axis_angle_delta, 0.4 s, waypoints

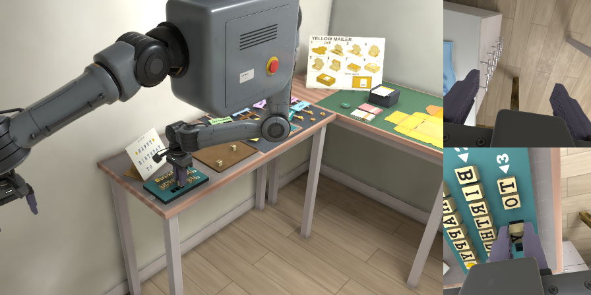R 291 -38 47, 0 0 -100, -100 1 0, 18. L 338 526 185, 0 0 -100, 0 -100 0, 94. Base. Camera -710 743 977, 60 -60 -53, -71 -71 0

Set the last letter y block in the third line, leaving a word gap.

right position: 0.0 0.0 -1.4; gripper: 0.0
left position: 0.0 0.0 0.0
base: 0.0 0.0 0.0
